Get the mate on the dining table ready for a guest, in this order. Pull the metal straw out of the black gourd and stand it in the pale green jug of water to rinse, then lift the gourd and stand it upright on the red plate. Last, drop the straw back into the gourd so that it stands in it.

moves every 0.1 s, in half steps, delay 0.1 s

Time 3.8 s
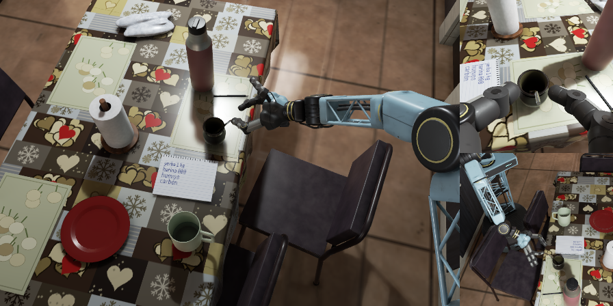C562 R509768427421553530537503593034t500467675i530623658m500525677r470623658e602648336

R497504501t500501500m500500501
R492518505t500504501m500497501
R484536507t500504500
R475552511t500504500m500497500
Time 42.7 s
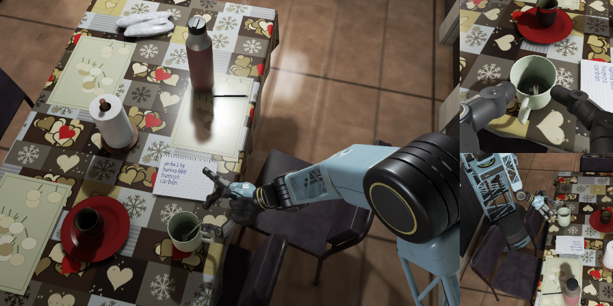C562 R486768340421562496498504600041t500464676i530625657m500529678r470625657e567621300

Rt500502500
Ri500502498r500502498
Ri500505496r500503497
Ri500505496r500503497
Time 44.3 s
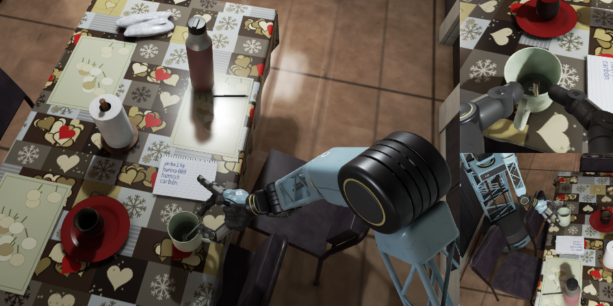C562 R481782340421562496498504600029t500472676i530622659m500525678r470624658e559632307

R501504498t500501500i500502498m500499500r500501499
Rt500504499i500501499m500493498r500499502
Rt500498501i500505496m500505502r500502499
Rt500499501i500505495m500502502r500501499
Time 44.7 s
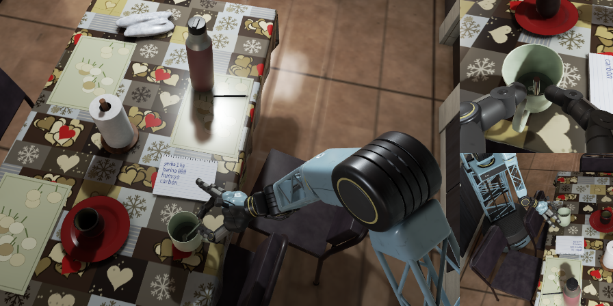C562 R481783340421562496498504600022t500475675i530620661m500520676r470624658e559632308

R500502500t500502501m500500502
R498504499t500503501m500497501
Rt500504500m500495500
Rt500505500m500495500
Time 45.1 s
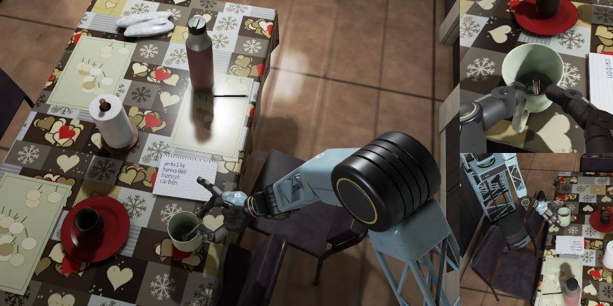C562 R481783340422562496498504600021t500476676i530624657m500521678r470620661e559633308

Rt500505500m500494500
Rt500505500m500495500
Rt500505500m500494500
Rt500505500m500494500
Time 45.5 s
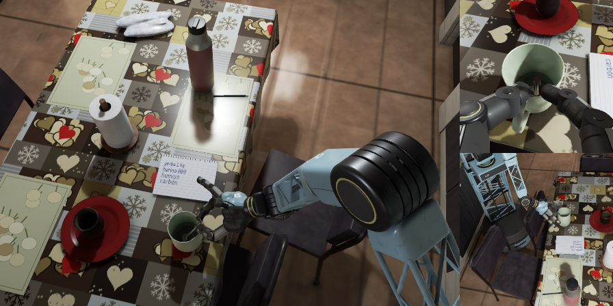C562 R481783340422562496498504600010t500481676i530625657m500515678r470620662e559633308

Rt500505500m500494500
Rt500501500m500497499
Rt500503498i500497503m500493496r500503497
Rt500507497i500494505m500488494r500499501
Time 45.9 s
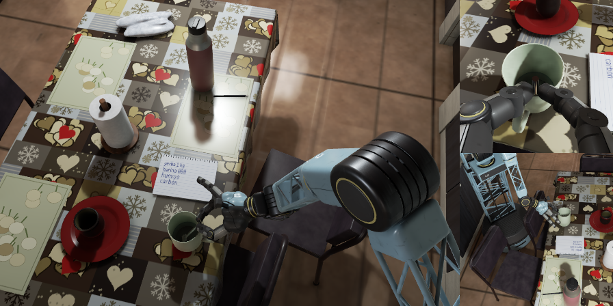C562 R481783340422562496498504600004t500484676i530625657m500512679r470620662e559633308

Rt500508496i500493506m500487494r500495504
R502490501t500509496i500492506m500487494r500494505
R503470502i500492506r500493505
R504442500t500508497i500492506r500494504
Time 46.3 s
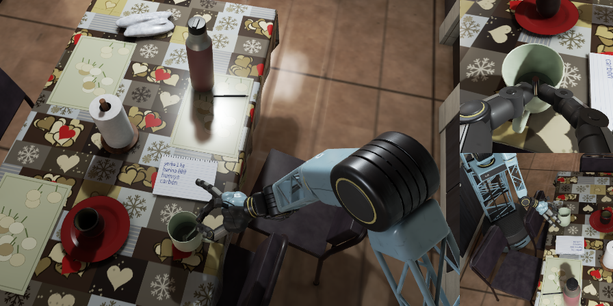C562 R481783340422562496498504600002t500485675i530618662m500510678r470615665e559632307

R504418500i500492505r500496503
R504402500i500492505
R505396503i500492505r500502499
R505396503i500492505e538438441
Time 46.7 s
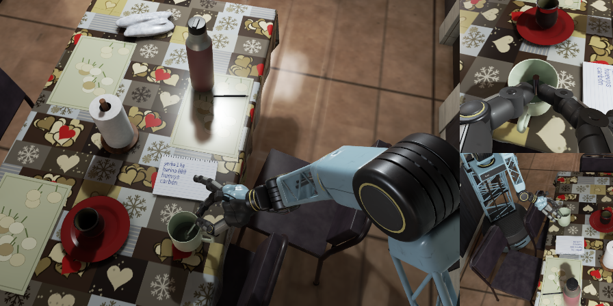C562 R482766340422562496499504600002t500485675i530607670m500510678r470608671e567618297

R501396503i500492504e535442442
R475410504i500492504e521458449
R438434507500498500500e496482467
R406464509501498498500
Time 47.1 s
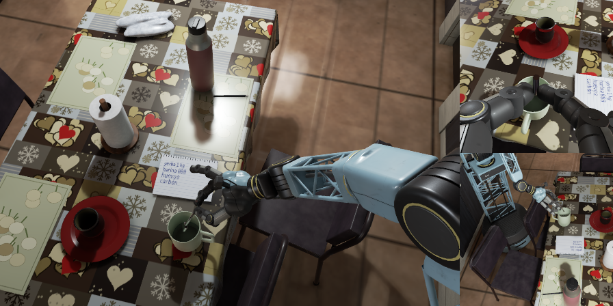C562 R479746341422562496498504600002t500485675i530598675m500510678r470608670e571610287

R389486511502498497500
R384496510502498497500
R384502510
R383508512504500498500
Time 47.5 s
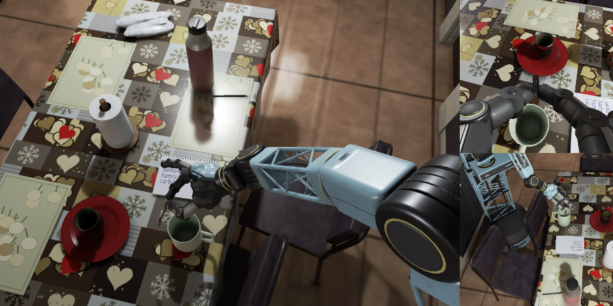C562 R460743342423564495497504600002t500485675i530596676m500510678r470608670e564613287

R384508510504500498500
R384506510504500498500
R383508512e429552498
R383510512504500498500
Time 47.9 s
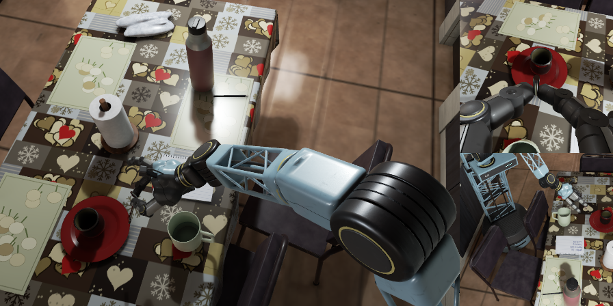C562 R434745345425566496496502600002t500485675i530596676m500510678r470608670e549624289

R382510511504498498500
R386514511504498498500
R395522512
R416530508
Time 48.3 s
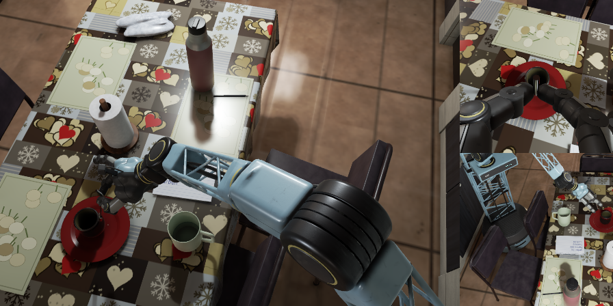C562 R411747347427568495494501600002t500485675i530596676m500510678r470608670e534638288

R447534503500502500500
R477528503
R495516501
R501506503502500501500
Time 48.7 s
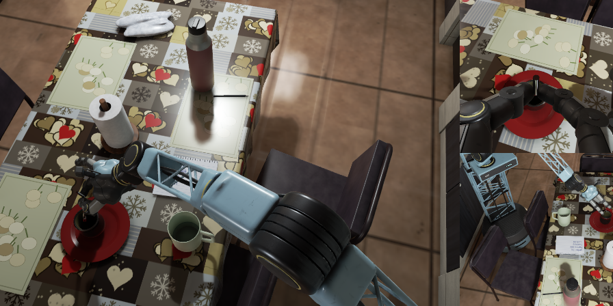C562 R401753347427568496495501600002t500485675i530596676m500510678r470608670e528645288

hold
hold
R494518506
R491538511e484532511
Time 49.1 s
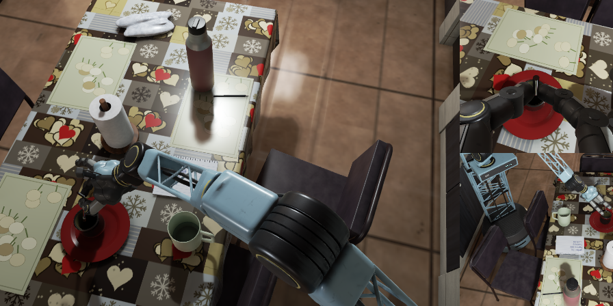C562 R401754348427568496495500600002t500485675i530596676m500510678r470608670e528646289

R491570511e482546519
R497588505e485552526
R502592501e487552530
R502580501e492546525
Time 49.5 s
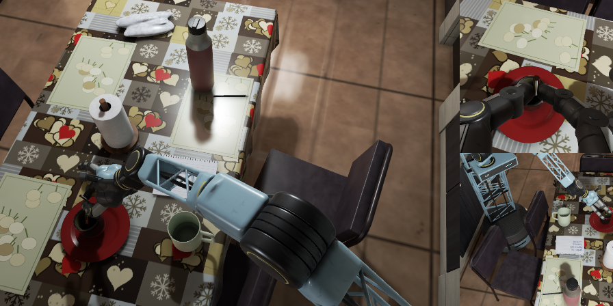C562 R400768349427568496494500600002t500485675i530596676m500510678r470608670e524656293

R499558502
R500540500
R500518500
hold
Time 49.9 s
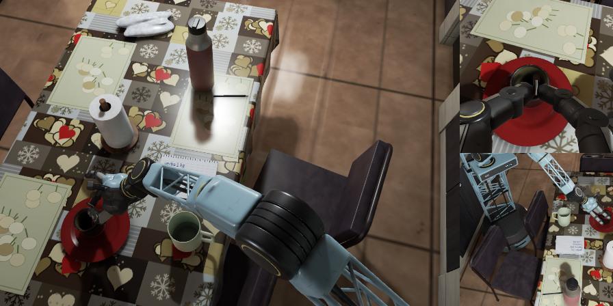C562 R400779349427568496494500600002t500485675i530596676m500510678r470608670e524661296

hold
hold
R500502500t500504499i500499500m500493498
Rt500500501i500501500m500499500
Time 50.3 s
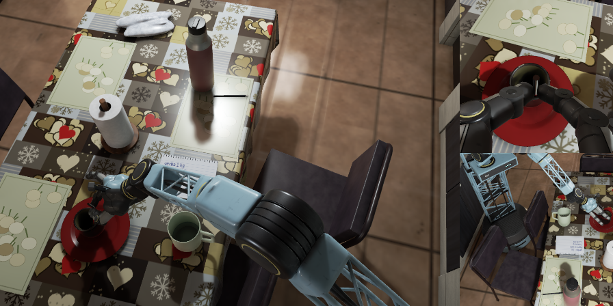C562 R400780349427568496495500600002t500485675i530596676m500510678r470608670e524662296

Rt500499500i500501500m500501500
hold
Rt500499499i500499500m500501499
R503498499t500499499
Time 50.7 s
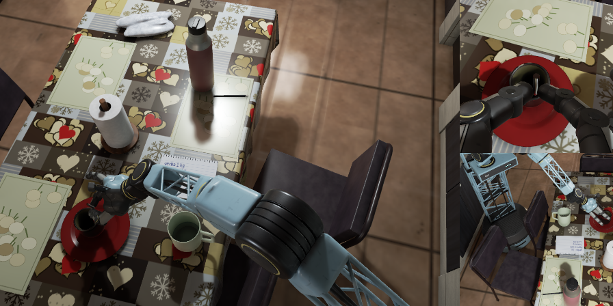C562 R400780349427568496495500600005t500484676i530597676m500512679r470608670e523662296

R505482499t500495499i500501499m500505499r500501499
R510462499t500491500i500515492m500510500r500508494
R519434495t500488500i500520488m500512500r500512491
R531420491t500487501i500519488m500513501
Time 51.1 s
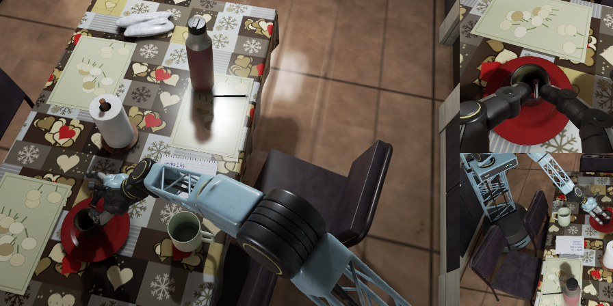C562 R401775349427568496495500600017t500478675i530603672m500518678r470612668e526656295

R551418477t500487500i500515490m500512500r500509492e540412472
R567426465t500487500i500510493m500512500r500506495e548406470
R574438458t500487500i500507494m500512500r500505496
R573448460m500510500
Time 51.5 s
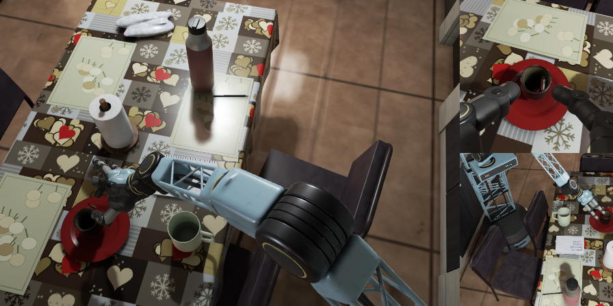C562 R410761345427568497495500600042t500466676i530621660m500531678r470622660e532643291

R559464468t500495500m500506500
R539476477i500505496r500501499
R519488488i500505496
R506496494
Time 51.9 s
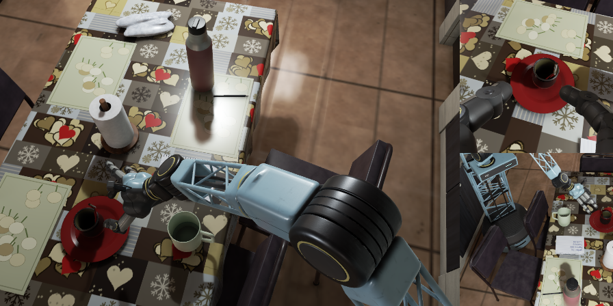C562 R422753338427568497495500600059t500457676i530621661m500540678r470623659e543629288

Ri500503497
hold
hold
hold
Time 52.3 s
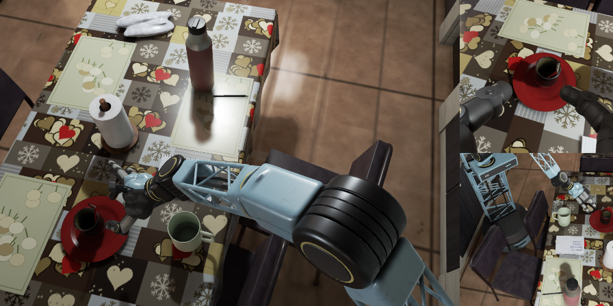C562 R423752338427568496495500600060t500457676i530624657m500540678r470623659e543629288

hold
hold
hold
hold
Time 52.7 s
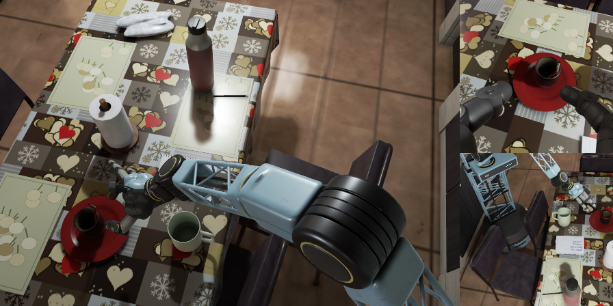C562 R423752338427568496495500600060t500457676i530625657m500540678r470623659e542629288

hold
hold
hold
hold
